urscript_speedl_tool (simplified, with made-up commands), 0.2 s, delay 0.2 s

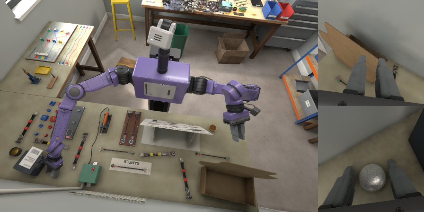R -609 1039 67, -31 74 -60, -89 0 46, 55. L 386 618 187, 24 60 -76, -96 0 -29, 20. Base. Camera 1057, 5 88 47, 100 -6 0

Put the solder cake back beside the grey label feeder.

right: speedl(in_tool([0.022, 0.002, -0.098, 0.06, 0.05, -0.06]), a=5)
right: rq_move(106)
left: speedl(in_tool([0.000, 0.000, 0.000, 0.00, 0.00, 0.00]), a=5)
left: rq_move(202)
set_base([0.000, 0.000, 0.00])
